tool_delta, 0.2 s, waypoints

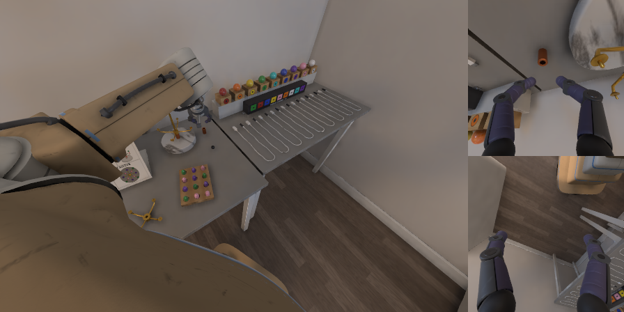R 486 284 -8, 0 100 0, -85 0 53, 126, tips 0 -74 146, 0 74 147. L -170 509 658, -8 88 46, -99 -1 -16, 33, tips 0 25 146, 0 -25 147. Base. Head 32 50. Camera 586, 0 77 64, 100 0 0

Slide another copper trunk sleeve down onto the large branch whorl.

R500500500500500500500 L503497503503500503499t500500500i500500500 B500500500 E499500
